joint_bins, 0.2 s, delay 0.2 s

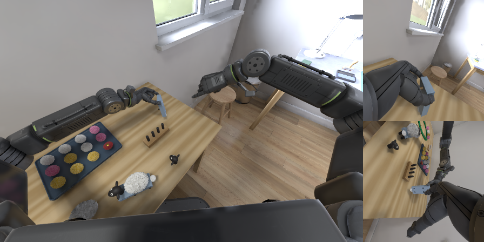R joints 83 58 -75 112 104 -53 -66, 512 -130 190, 53 13 -84, -24 97 0, 60, tips 13 -11 103, 13 88 104, 5 36 63, -8 33 56, -18 33 50. L joints 63 52 -71 109 59 -30 85, 558 68 136, 2 -83 -56, -100 -4 2, 27, tips 13 -11 104, 12 -65 105, 5 -37 52, -8 -35 47, -18 -36 43. Torso joints 634. Base. Camera 128 -6 517, 61 -5 -79, -8 -100 0

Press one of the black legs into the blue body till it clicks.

128 128 128 128 128 128 128 190 128 128 128 128 128 128 128 128 128 128 128 128 128 128 128 126 128 129 129 125 129 130 38 128 128 128 128 128 128 128 128 128 128 128 128 128 128 128 128 128 128 128
